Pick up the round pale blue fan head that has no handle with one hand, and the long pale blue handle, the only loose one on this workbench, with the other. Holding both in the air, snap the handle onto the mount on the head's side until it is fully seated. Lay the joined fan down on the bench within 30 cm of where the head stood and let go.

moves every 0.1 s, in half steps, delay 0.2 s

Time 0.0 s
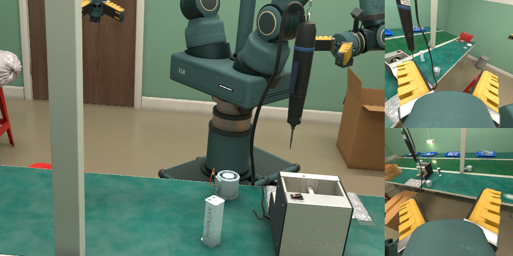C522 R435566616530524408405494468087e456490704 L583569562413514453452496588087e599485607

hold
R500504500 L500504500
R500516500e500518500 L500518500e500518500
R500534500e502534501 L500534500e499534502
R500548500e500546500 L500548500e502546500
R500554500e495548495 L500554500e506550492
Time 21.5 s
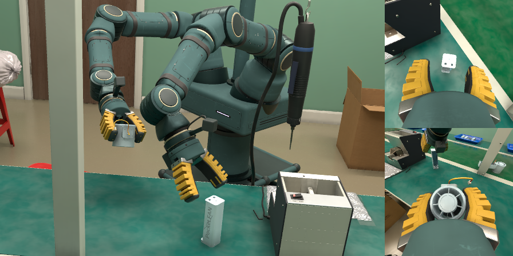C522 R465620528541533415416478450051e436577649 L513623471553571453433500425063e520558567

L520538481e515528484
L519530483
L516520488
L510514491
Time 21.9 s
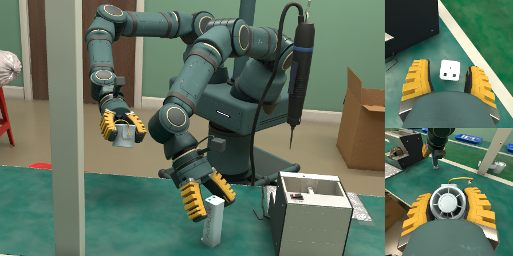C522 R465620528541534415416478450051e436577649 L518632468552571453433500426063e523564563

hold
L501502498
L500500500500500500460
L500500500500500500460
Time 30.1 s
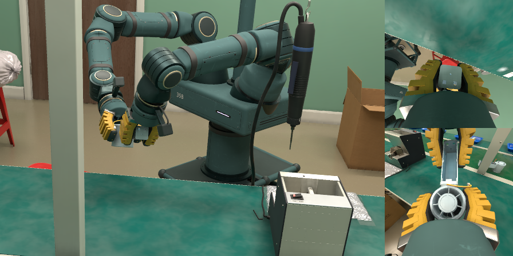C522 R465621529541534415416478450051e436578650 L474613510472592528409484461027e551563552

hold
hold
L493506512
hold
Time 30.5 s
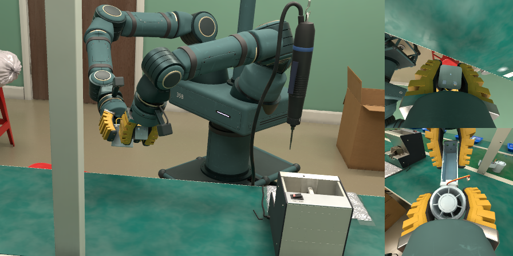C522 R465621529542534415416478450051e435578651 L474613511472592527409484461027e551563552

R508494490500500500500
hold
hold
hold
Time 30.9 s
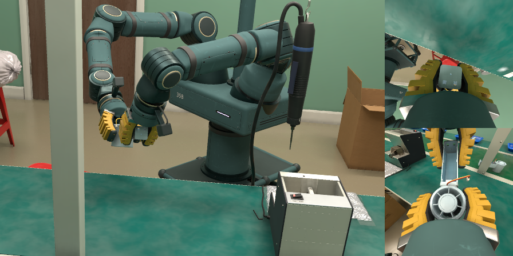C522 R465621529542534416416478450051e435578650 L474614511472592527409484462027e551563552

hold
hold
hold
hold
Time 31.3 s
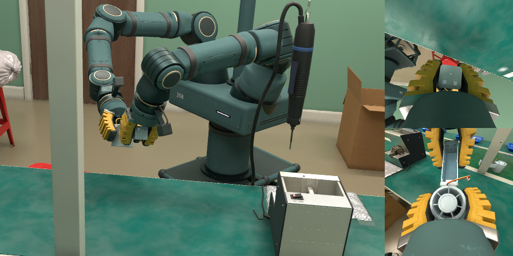C522 R465621530542534416416478450051e436577650 L474614511472592527409484461027e551563552

hold
hold
hold
hold
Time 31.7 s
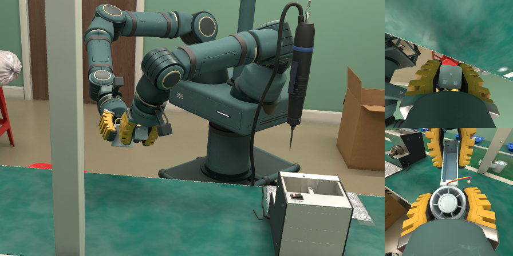C522 R465621529542534416416478450051e436577650 L474614511472592527409484461027e551563552

hold
hold
hold
hold
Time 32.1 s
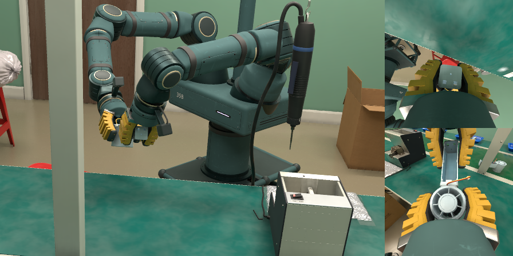C522 R465621529542534416416478450051e436577650 L474614511472592527409484461027e551563552

hold
hold
hold
hold
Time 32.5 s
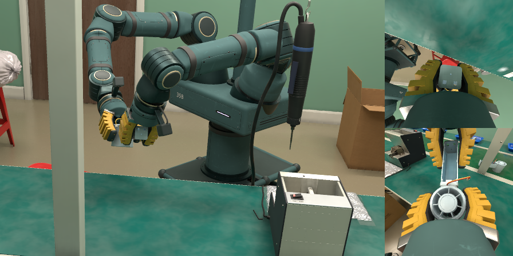C522 R465621529542534416416478450051e436577650 L474614511472592527409484461027e551563552

L495504512
L497502505
L500500500
R506496490 L503498495
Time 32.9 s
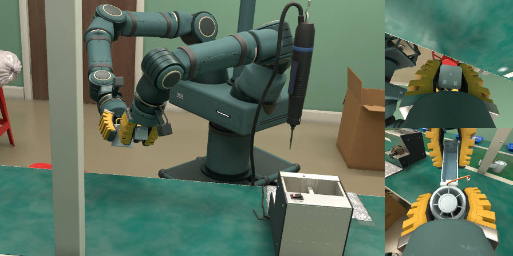C522 R465621529542534416416478450051e436577650 L474614511472592527409484461027e551563552

L504498493
L504498493
L503498495
L503498495
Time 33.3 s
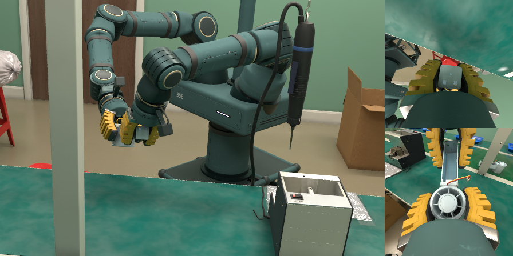C522 R465620528542534416416478450051e436577649 L474613509473592528409484462027e550564552

R498500500
hold
hold
hold
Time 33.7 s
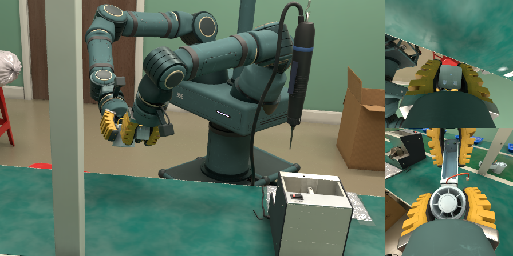C522 R466620528542534416416478450051e436577649 L475612508473592529409485462027e550564552

hold
L501498496
L504496493
L509496487502498501500
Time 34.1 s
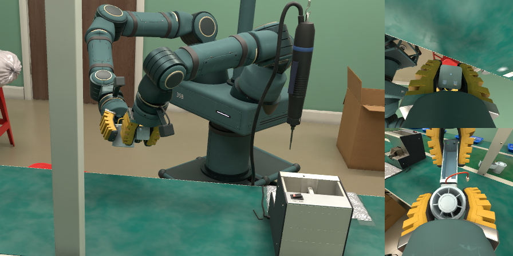C522 R465620528542534416416478450051e436577649 L475613508473592529409485462027e550564552

L511498485503496503500
L513500485505494505500
L510500489
L505500495502498501500
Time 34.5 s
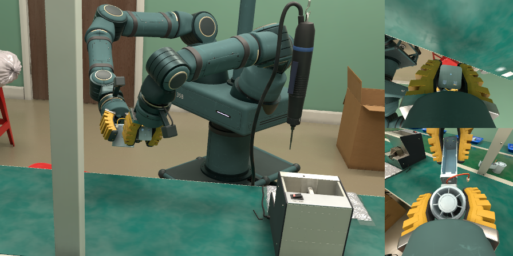C522 R465620528542534416416478450051e436577649 L476612506471591529409484461027e550565552

L501500498500498502500
L500500500
hold
hold
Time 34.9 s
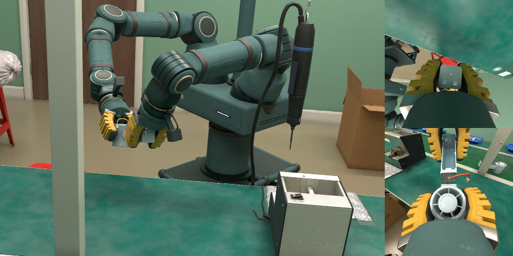C522 R465620528542534416416478450051e436577649 L478612504469590530411483458027e551566551

L496502509
L492506516
L491508521
L490508519
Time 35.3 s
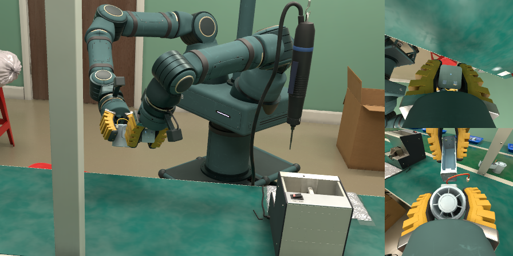C522 R465620528542534416416478450051e436577649 L478612505468590530411483458027e551566551

L493506514
L496504509
L497500505
L497498503
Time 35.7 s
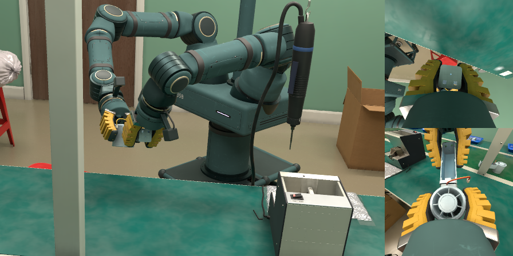C522 R465620528542534416416478450051e436577649 L476614509468590530411483458027e553565551

L494498501
L496498501
L497496503
L495496503498502499500
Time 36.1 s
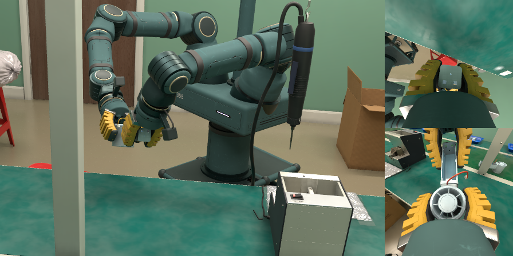C522 R465620528542534416416478450051e436577649 L475614509468590530411483458027e553565551

L495496503497502497500
L495496503497504497500
L495498503497504497500
hold
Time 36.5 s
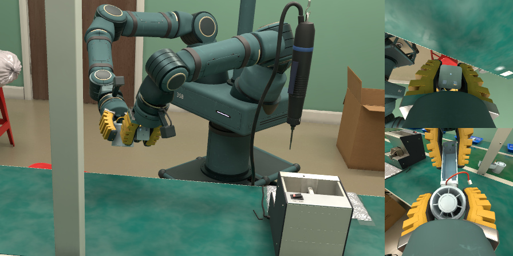C522 R465620528542533415416478450051e436577650 L475613509470591529410483459027e552564552

L497500505500502498500
L498502507
L498504507500500500500
hold
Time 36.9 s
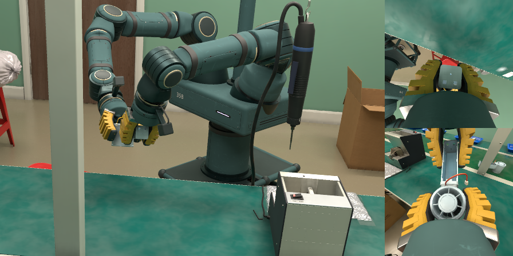C522 R465620529542533415416478450051e436577650 L474613509472592528409484461027e551563552

L499502504
hold
hold
L497502505
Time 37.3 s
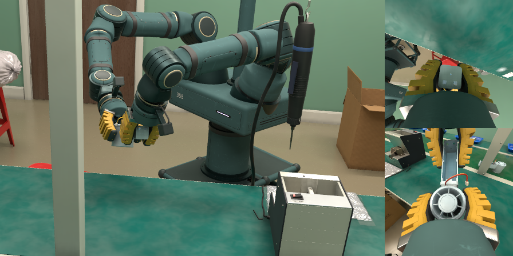C522 R465620529542534416416478450051e436577650 L474613510472592527409484461027e551563552

L496502507
L494504510
L493506512
L491508515
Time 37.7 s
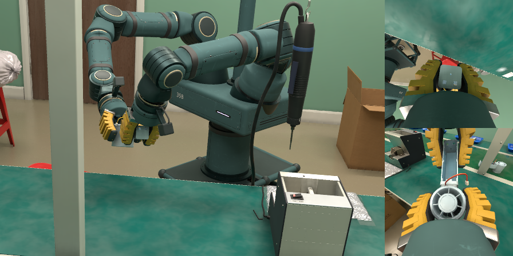C522 R465620529542534416416478450051e436577650 L474613510472592527409484461027e551563552

L492508516
L490508519
hold
hold
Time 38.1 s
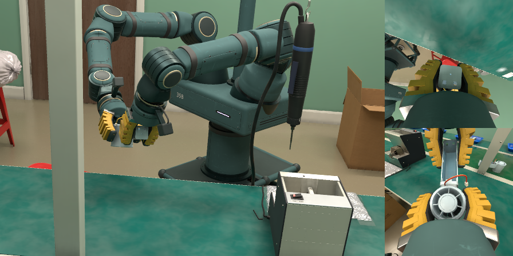C522 R464621529542534416416478450051e436578650 L474613510472592527410484461027e552563552

hold
hold
hold
hold
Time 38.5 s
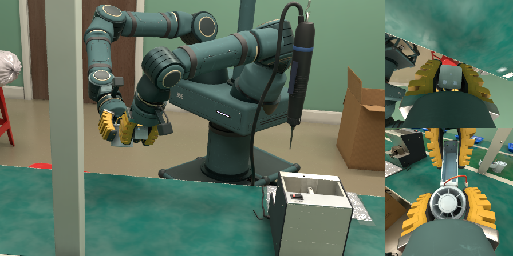C522 R464621530542534416417478449051e435578651 L474614511472592526410484461027e552563552

hold
hold
hold
hold
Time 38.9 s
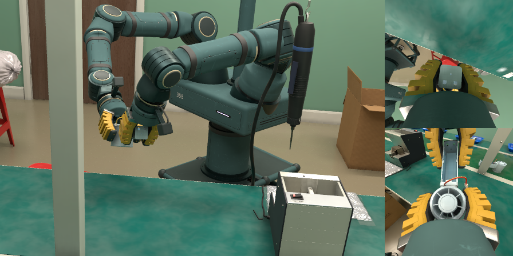C522 R464621530542534416417478449051e435578651 L474614511472592526410484461027e552563552

hold
hold
hold
hold
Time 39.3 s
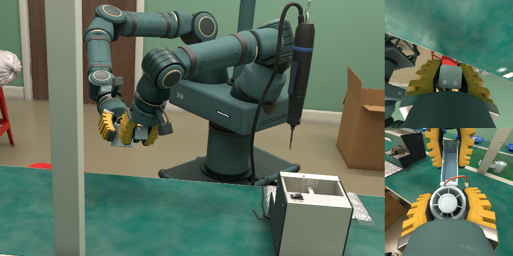C522 R464621530542534416417478449051e435578651 L474614511472592526410484461027e552563552

hold
hold
hold
hold
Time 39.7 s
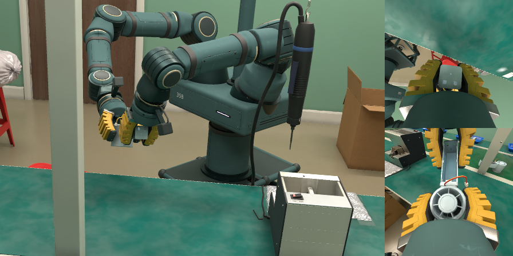C522 R464621530542534416417478449051e435578650 L474614511472592526410484461027e552563552

hold
hold
hold
hold
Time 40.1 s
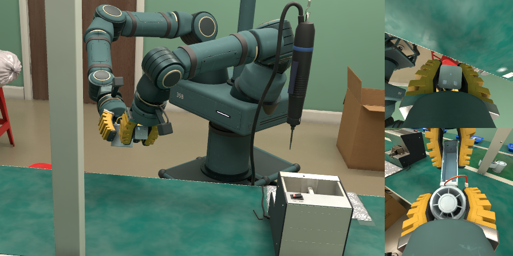C522 R464621530542534416417478449051e435578650 L474614511472592526410484461027e552563552

hold
hold
hold
hold
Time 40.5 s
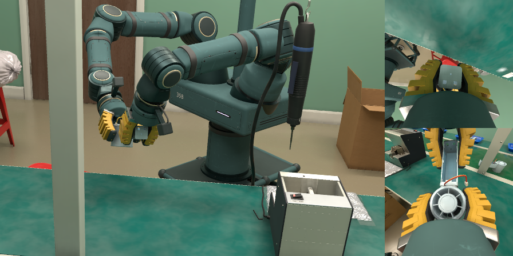C522 R464621530542534416417478449051e435578650 L474614511472592526410484461027e552563552

hold
hold
hold
hold
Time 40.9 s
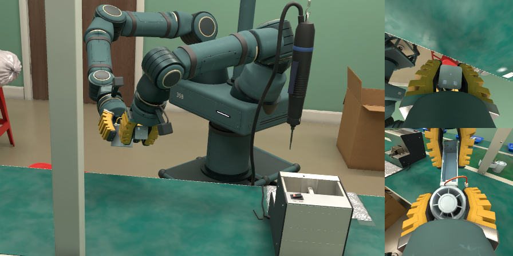C522 R464621530542534416417478449051e435578651 L474613511472592526410484461027e552563552

L493506512
L493504512
L497502505
L500500500
